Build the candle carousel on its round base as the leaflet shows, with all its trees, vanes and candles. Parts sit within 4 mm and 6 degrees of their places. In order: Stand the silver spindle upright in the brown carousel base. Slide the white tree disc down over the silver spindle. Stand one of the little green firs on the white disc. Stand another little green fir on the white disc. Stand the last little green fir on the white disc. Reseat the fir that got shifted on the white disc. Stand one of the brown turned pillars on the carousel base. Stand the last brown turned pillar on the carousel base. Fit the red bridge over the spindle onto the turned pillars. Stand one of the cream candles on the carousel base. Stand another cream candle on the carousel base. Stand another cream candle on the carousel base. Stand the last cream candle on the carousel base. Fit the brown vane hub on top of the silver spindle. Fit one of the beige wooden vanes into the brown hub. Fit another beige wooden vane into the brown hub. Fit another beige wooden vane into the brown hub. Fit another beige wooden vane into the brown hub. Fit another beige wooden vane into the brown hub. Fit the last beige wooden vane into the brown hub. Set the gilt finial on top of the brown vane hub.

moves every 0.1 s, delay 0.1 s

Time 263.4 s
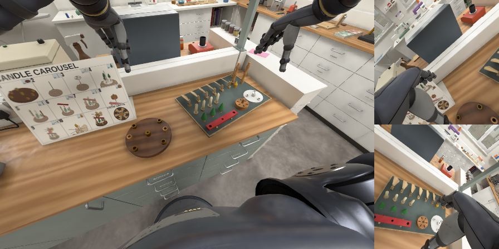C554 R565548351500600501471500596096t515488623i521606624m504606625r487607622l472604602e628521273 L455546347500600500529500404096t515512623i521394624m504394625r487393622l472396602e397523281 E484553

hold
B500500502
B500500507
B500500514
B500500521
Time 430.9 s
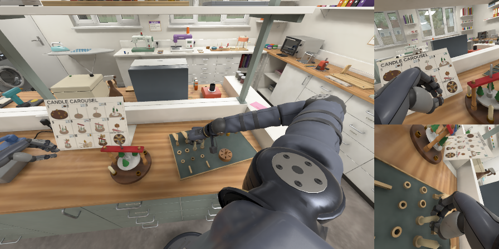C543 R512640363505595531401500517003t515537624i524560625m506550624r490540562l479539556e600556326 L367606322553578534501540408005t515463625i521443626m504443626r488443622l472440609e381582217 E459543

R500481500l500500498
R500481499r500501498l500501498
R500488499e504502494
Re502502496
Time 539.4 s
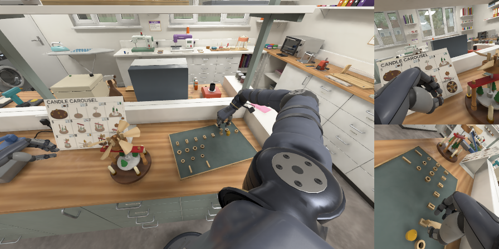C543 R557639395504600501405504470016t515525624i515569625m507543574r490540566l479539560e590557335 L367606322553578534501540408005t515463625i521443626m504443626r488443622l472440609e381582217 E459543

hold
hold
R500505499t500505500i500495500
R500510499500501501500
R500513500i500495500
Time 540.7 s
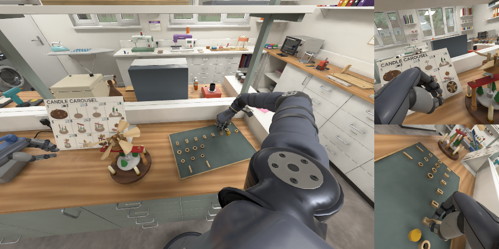C543 R557645395503600501404503471000t515536624i516555626m507543574r490540566l479539560e587559337 L367606322553578534501540408005t515463625i521443626m504443626r488443622l472440609e381582217 E459543

Rt500504500i500498499
Rt500502499i501496498
Rt500506498i501491498m500500498r500500498l500501498
Rt501508497i502488497m500500497r500500497l501500497
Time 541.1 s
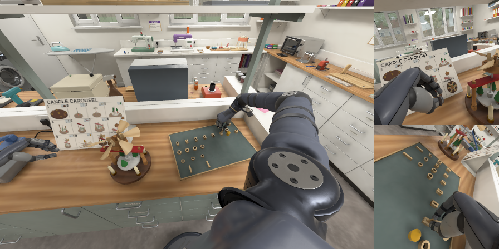C543 R557645395503600501404503471000t515537624i516553625m507543574r490540566l479539560e587559337 L367606322553578534501540408005t515463625i521443626m504443626r488443622l472440609e381582217 E459543

Rm500500497l501500497
R500498500t501509497m500500497r500500497l501501497
R501496500m500500497r500500497l501500497
R501489500i501492497m500500497r500500497l500500498
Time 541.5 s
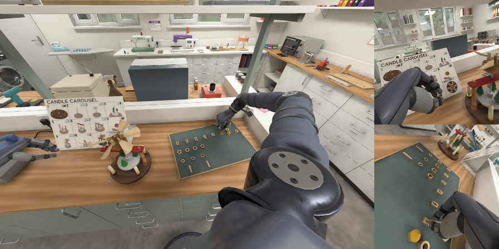C543 R557644395503600501404503471000t515537624i517551625m507543570r490540562l479540556e588559337 L367606322553578534501540408005t515463625i521443626m504443626r488443622l472440609e381582217 E459543

R501483500m500500497r500500497l500500498
R500480499
R500481499i501494498m500500497r500501497l500501498
R499488500
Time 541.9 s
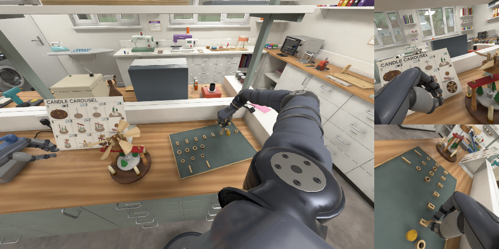C543 R557637395503600501404503471000t515536624i517549625m507544567r491540559l479540553e590558335 L367606322553578534500540409005t515463625i521443626m504443626r488443622l472440609e381582217 E459543

hold
Rm500501498r499501499l500501499
hold
R499498499
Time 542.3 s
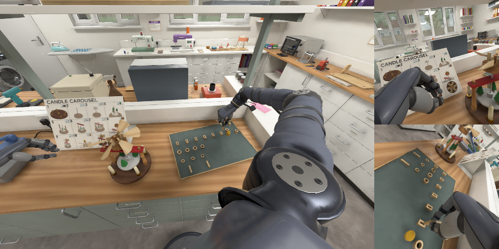C543 R557635395503600501404503471000t515536624i517550625m507544564r490541557l479541552e591557334 L367606322553578534501540408005t515463625i521443626m504443626r488443622l472440609e381582217 E459543

R490492495500499500500t502511497m500501499r500502499l500501499
R479484490500498500500
R468478486501496500500
R460475482501495500500
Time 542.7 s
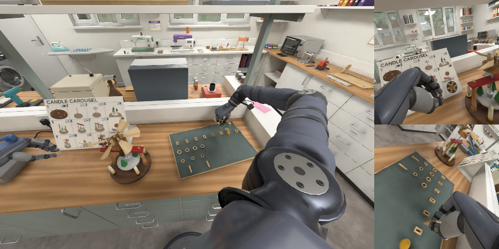C543 R551631392503600501405503469000t515536624i517550625m507545563r490543556l478542551e593556333 L367606322553578534500540408005t515463625i521443626m504443626r488443622l472440609e381582217 E459543

R456474481501495501500
R455474481501495501500
R456474481501495501500
R456474480501495501500
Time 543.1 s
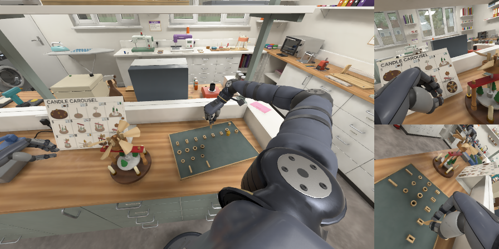C543 R532620384502600504408503462000t515536624i517550625m507545563r490543556l478542551e595555331 L367606322553578534500540408005t515463625i521443626m504443626r488443622l472440609e381582217 E459543

R456474480501495501500
R456474481500494501500
R456474481501494501500e484491512 Le500499500
R456474481501495500500
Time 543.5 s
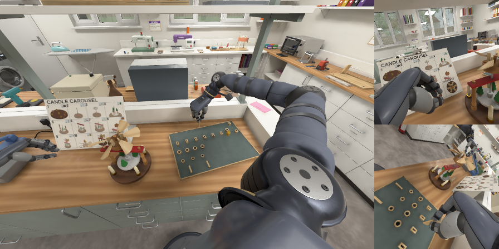C543 R513608376501600505411503454000t515536624i517550625m507545563r490543556l478542551e591554334 L367606322553578534500540408005t515463625i521443626m504443626r488443622l472440609e381582217 E459543

R456474481501495501500
R456475480501495501500
R456474480501495501500
R456474481501495501500
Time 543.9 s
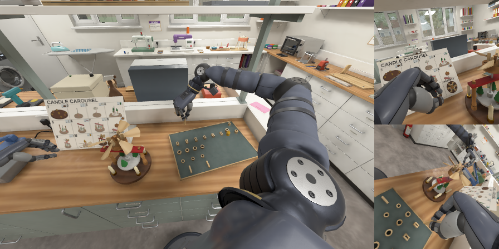C543 R494597367500600508415504448000t515536624i517550625m507545563r490543556l478542551e583550340 L367606322553578534501540408005t515463625i521443626m504443626r488443622l472440609e381582217 E459543

R456474481501495501500e469485514
R457474481501494501500
R457474481501495501500
R456474481501495501500t503511496i501495498
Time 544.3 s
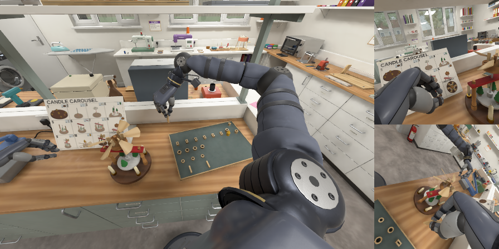C543 R475586359498600509419504441000t515536624i517550625m507545563r490543556l478542551e569544346 L367606322553578534501540408005t515463625i521443626m504443626r488443622l472440609e381582217 E459543

R456474481501495501500
R456474480501495500500e460481505
R457474481501495501500
R456475481501495501500
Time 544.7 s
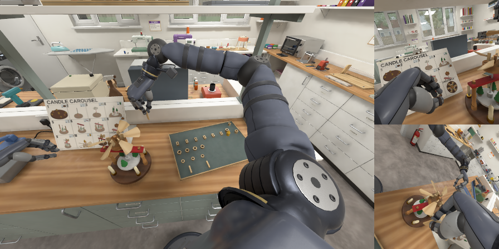C543 R455575350497599510424504435000t516536624i517550625m507545563r490543556l478542551e552537350 L367606322553578534500540408005t515463625i521443626m504443626r488443622l472440609e381582217 E459543

R455482480502494501500
R453492481502493501500e453490496
R456510484501494501500e456499496
R461527486501494501500e463509497
